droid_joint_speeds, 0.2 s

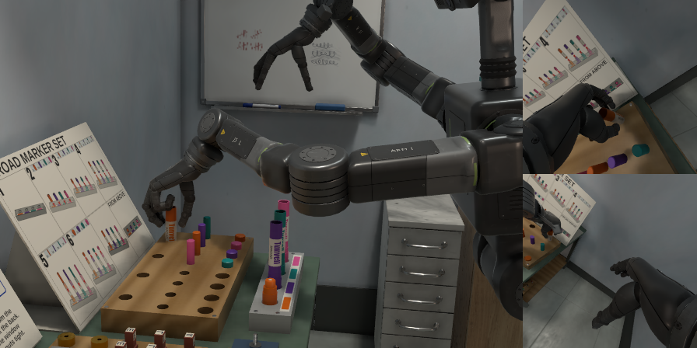R joints 124 61 -75 111 -93 97 -130, 459 -270 293, 0 0 -100, 100 0 0, 96, tips 15 -12 123, 21 106 124, 4 106 125, -13 107 122, -28 104 102. L joints 89 10 -77 66 48 -73 54, 669 4 42, 0 0 -100, -100 6 0, 30, tips 15 -24 124, 24 -69 125, 6 -69 125, -10 -40 66, -21 -39 59. Torso joints 201. Base. Camera 393 1323 481, 7 -97 -24, -100 -8 3

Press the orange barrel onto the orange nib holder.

[0.00, 0.00, 0.00, 0.00, 0.00, 0.00, 0.00, 0.00, 0.000, 0.000, 0.000, 0.000, 0.000, 0.000, 0.000, 0.000, 0.000, 0.000, 0.000, 0.000, 0.000, 0.000, 0.000, 0.00, 0.00, 0.00, 0.00, 0.00, 0.00, 0.00, 0.76, -0.001, -0.021, 0.000, 0.000, 0.023, 0.000, 0.000, 0.021, 0.000, 0.000, 0.000, 0.000, 0.000, 0.000, 0.000, 0.000, 0.000, 0.000, 0.00]
